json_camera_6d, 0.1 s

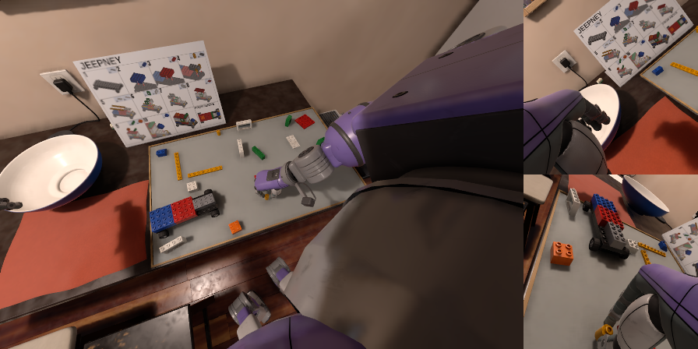R 17 69 577, 0 48 87, -99 -14 8, 3, tips 15 33 125, 16 59 126, 6 44 69, -10 40 61. L -523 116 344, 0 49 87, 19 86 -48, 96, tips 15 12 123, 21 -106 124, 4 -106 125, -13 -107 122. Base. Head -41 61. Camera 579, 0 -48 -87
{"right": {"position": [0.017, 0.069, 0.577], "rotation": [-0.165, 0.863, -0.477, -0.986, -0.142, 0.083], "gripper": 0.003, "thumb": [0.015, 0.033, 0.125], "index": [0.016, 0.059, 0.126], "middle": [0.006, 0.044, 0.069], "ring": [-0.010, 0.040, 0.061]}, "left": {"position": [-0.523, 0.116, 0.344], "rotation": [0.982, -0.167, 0.094, 0.191, 0.857, -0.478], "gripper": 0.096, "thumb": [0.015, 0.012, 0.123], "index": [0.021, -0.106, 0.124], "middle": [0.004, -0.106, 0.125], "ring": [-0.013, -0.107, 0.122]}, "base": [0.000, 0.000, 0.000], "head": [-0.716, 1.065]}

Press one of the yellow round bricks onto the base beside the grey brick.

{"right": {"position": [0.017, 0.060, 0.560], "rotation": [-0.165, 0.863, -0.477, -0.986, -0.142, 0.083], "gripper": 0.000, "thumb": [0.017, 0.045, 0.121], "index": [0.018, 0.047, 0.122], "middle": [0.006, 0.044, 0.067], "ring": [-0.010, 0.041, 0.058]}, "left": {"position": [-0.523, 0.116, 0.344], "rotation": [0.982, -0.167, 0.094, 0.191, 0.857, -0.478], "gripper": 0.096, "thumb": [0.015, 0.012, 0.123], "index": [0.021, -0.106, 0.124], "middle": [0.004, -0.106, 0.125], "ring": [-0.013, -0.107, 0.122]}, "base": [0.000, 0.000, 0.000], "head": [-0.716, 1.064]}
